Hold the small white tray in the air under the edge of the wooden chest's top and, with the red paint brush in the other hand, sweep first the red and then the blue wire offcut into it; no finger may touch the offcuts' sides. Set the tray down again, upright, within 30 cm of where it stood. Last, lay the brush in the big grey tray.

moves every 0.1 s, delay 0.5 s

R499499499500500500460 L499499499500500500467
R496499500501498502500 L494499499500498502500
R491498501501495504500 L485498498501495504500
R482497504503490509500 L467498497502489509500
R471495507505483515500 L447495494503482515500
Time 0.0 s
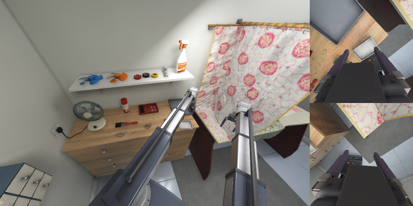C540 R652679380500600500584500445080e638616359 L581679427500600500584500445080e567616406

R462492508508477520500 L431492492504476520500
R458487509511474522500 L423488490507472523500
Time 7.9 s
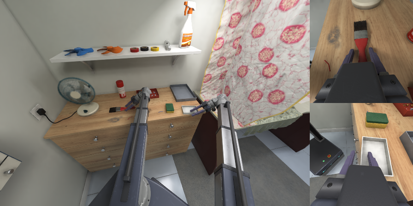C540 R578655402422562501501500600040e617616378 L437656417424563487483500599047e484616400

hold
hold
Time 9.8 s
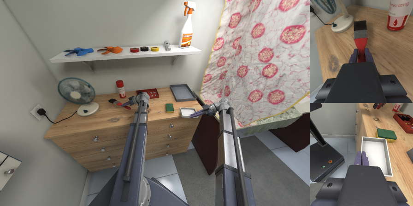C540 R569649385415552499495494600002e614616365 L430649421418552525542526587022e482616382

R449506481498496496500 L481501484497526502500
R451501488499497499500 L486500487498523502500
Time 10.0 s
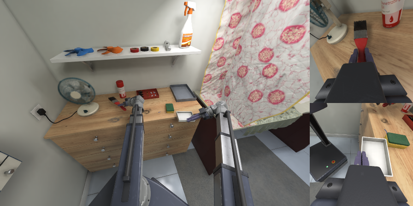C540 R561651376417556494490496599002e606616358 L424649420425551541562534570022e475616372

R452498493500497501500 L490499491499520501500
R452495496500497502500 L493498494500519500500
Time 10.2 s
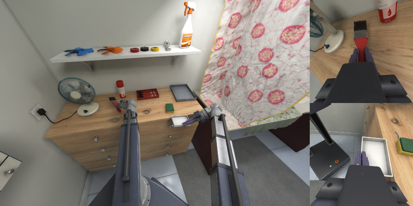C540 R551654368421560490486498599002e595616352 L418649417435553554575540552022e466616361

R451495498501497503500 L496498495501519500500
R451494498501498503500 L498498495501520500500
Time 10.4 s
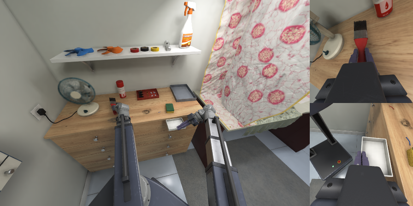C540 R541656363424564486482500598002e585616348 L413650413445554564583543535022e457616351

R450496495502498502500 L503499493500523501500
R448498492502497501500 L506498491500527502500
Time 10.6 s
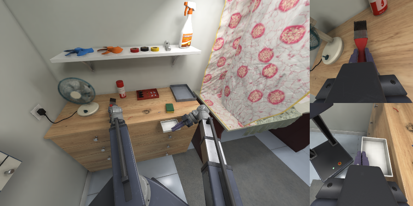C540 R531656361425564484480501598002e575616346 L410651411455555571587544522022e450616345

R446500488502497500500 L510497487501533505500
R446502486501498499500 L513494485502537508500
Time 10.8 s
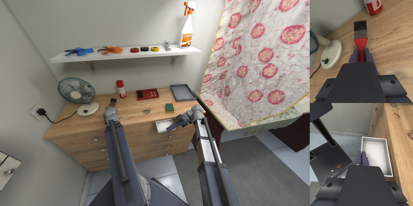C540 R524656360425563483479501598002e568616346 L409651410462555575589543514022e445616341

R449503485499499498500 L516491484505539511500
R453502486498500498500 L516488485508538513500
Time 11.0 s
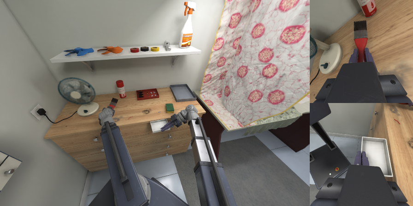C540 R512655360424562482477500597002e560616346 L409650409475554580590543499022e439616338

R456501489497502498500 L516485487512537515500
R457499492496503499500 L515483488515536515500
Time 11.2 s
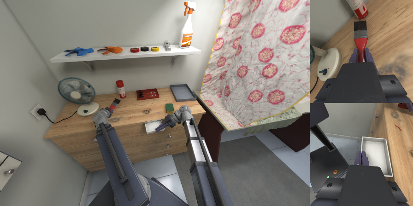C540 R501655358424562481474498597002e552616345 L410651407489554583588544482022e433616336

R458498494495504500500 L514480489517534514500
R460496496495504500500 L511480489518532513500
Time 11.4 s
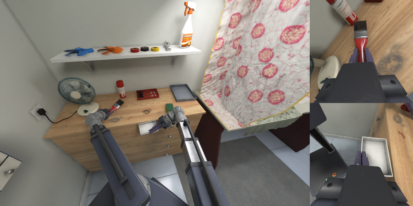C540 R490656355425563480473498596002e542616343 L412650404508553584578550461022e426616333

R468496497495503501500 L509482490516525510500
R476496498496502501500 L506485491513519507500
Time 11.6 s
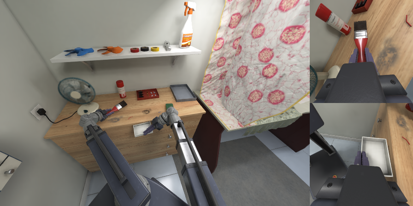C540 R483656353426564479473500596002e534616341 L415648402521551584566556450022e420616332

R487497499 L505490494508511504500
R493498499499501500500 L503494497505506502500
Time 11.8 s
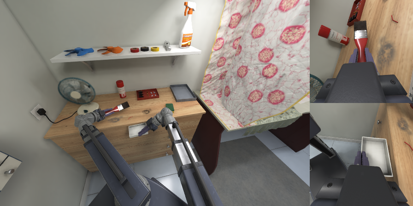C540 R472656351426564479476504597002e526616340 L418644399540544580541569441022e414616332

hold
hold
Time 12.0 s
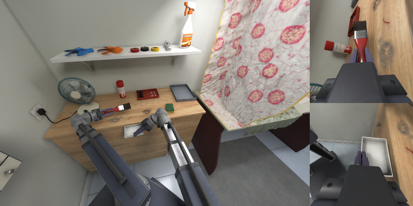C540 R465656351426563479478507597002e520616340 L420641397553539576523579443022e408616333

hold
hold
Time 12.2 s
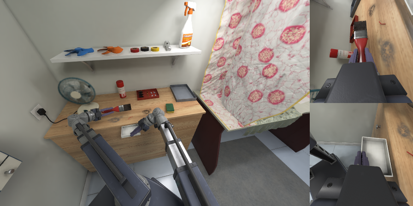C540 R460656350425563478479510597002e516616340 L421638395560535572514584448022e404616334

R501500500
R501504500e500505500 L501503500e499505501
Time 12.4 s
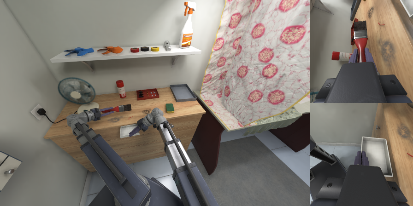C540 R459655350425562478480510597002e514616340 L421638395561534571511586450022e403616334

R501512500e500513500 L501512500e499513501
R501520500e500521500 L501520500e499521501
R501523500e500524500 L501523500e499524501
R501520500e500521500 L501519500e499521501
R501512500e500514500 L501512499e499514501
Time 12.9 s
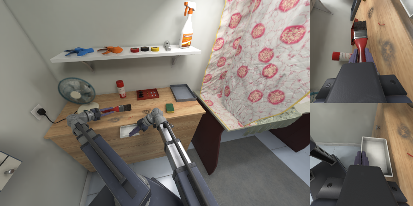C540 R459656350425563478480510597002e514616340 L421638395561534571511586450022e403616334

hold
hold
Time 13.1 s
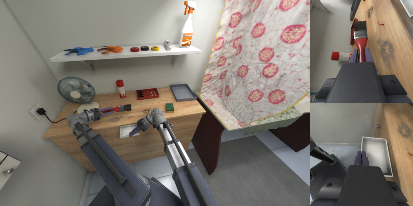C540 R459656350425563478480510597002e514616340 L421638395561534571511586450022e403616334

hold
hold
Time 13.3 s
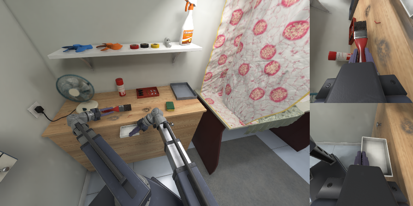C540 R459656350425563478480510597002e514616340 L421638395561534571511586450022e403616334

R501499500
R501499505 L501501500499500501500
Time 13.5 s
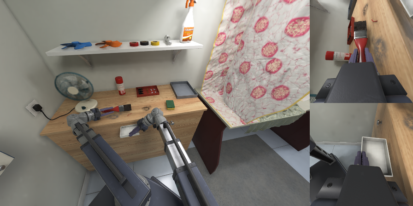C540 R459656350425563478480510597002e514617340 L421638395561534571511586450022e403617334

R501499510 L502504500498500502500
R500498515 L504507500498500503500
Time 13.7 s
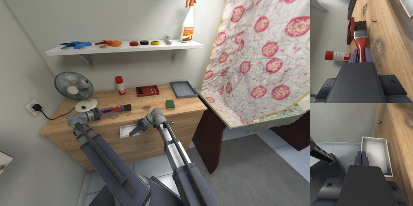C540 R459655350425562478480510597002e514616340 L421638395561534571511586450022e403616334

R500498516500500501500 L504507500498500504500
R500498511 L504505498
R501499505 L503502495499500501500
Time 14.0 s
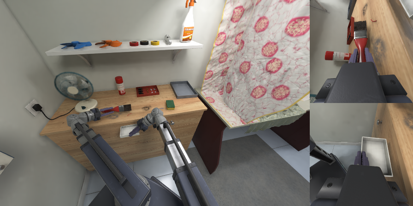C540 R459655350425563478480510597002e514616340 L421638395561534571511586450022e403616334

L504501487
R501499500 L505500479
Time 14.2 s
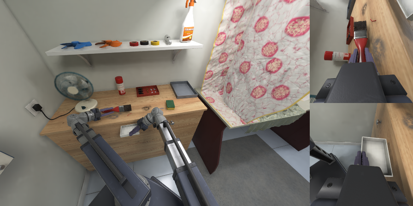C540 R459656352425563478480510597002e514616342 L421639395561535571510585449022e403616334

L507500470
L508499465500500501500
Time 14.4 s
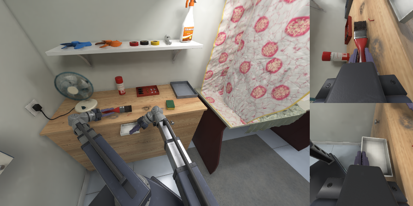C540 R459655355425562478480510597002e514616345 L422640395560538570508585448022e404616335

L508499466
L507499469
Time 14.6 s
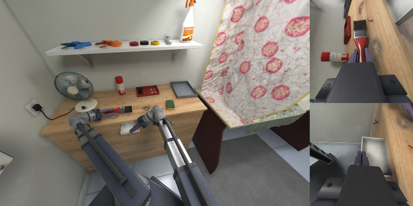C540 R459655357425562478480510597002e514616346 L422641394560539570508584447022e405616334

L506499475
L506499479
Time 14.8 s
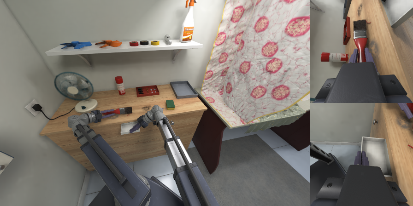C540 R459655357425562478480510597002e514616346 L423641390560539570508584447022e406616331

L504499484
L503499490
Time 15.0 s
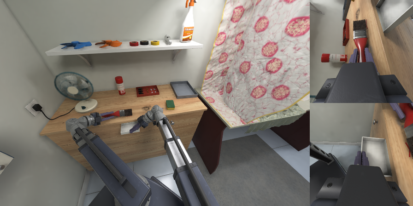C540 R459655357425562478480510597002e514616346 L424641386559539570507584447022e408616325

R503499500 L503497496501501500500
R508499501 L506495500501502499500
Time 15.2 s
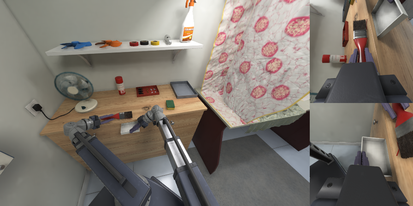C540 R459655357425562478480510597002e514616346 L426641378559539570507584447022e410616319

R520499502 L513491506501505496500
R531499504 L522488512502507494500
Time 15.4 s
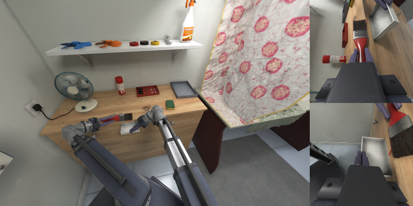C540 R459655357425562478480510597002e514616346 L427641373559539570507584447022e411616316

R541499505 L535490526501508495500
R545499506 L547494538500508497500
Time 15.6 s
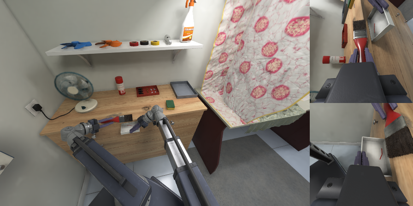C540 R459655357425562478480510597002e514616346 L427641371559539570507584447022e412616314

R547500507 L553498545499507498500
R547500508 L555499546499506499500
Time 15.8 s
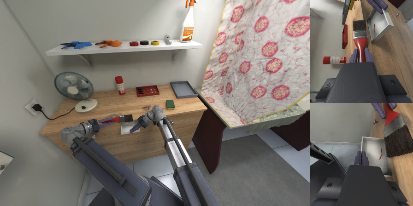C540 R460655357425562478480510597002e514616346 L428641371560539570507585447022e412616314

R549500509 L556499546500505500500
R549499510 L556497545501505500500
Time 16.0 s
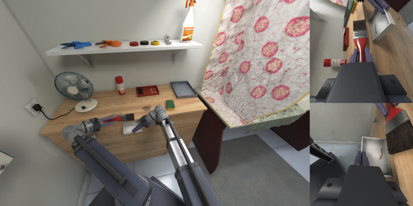C540 R465655358425562478480510597002e519616347 L432639373565536567508585448022e412616317

R548499511 L556497544
R546500511 L555498543501502500500
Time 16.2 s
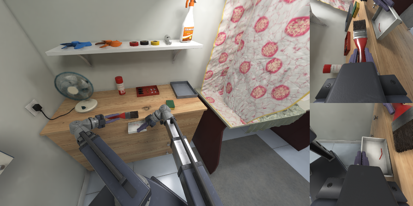C540 R474655359425562478480510597002e526616348 L440638380569534564507585447022e416616324

R543500511 L552499539502501501500
R538500510 L546498535
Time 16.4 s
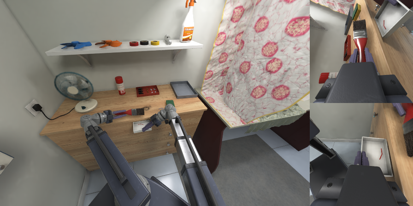C540 R483655360425562478480510597002e534616349 L450638389572534560505584446022e423616333

R529499508500500500500 L535498526502500501500
R519499505 L523498517
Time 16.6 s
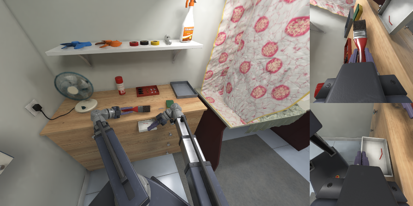C540 R492655362425562478480510597002e541616351 L461638398574534557503584446022e429616341

R509499502 L511498507
L504498502501500500500
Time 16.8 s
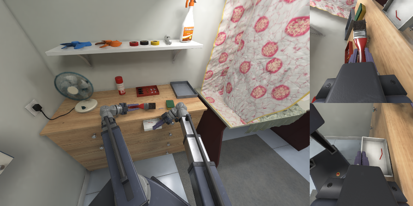C540 R501655364425562478480510597002e549616353 L472638406575534556502585447022e437616349

hold
hold
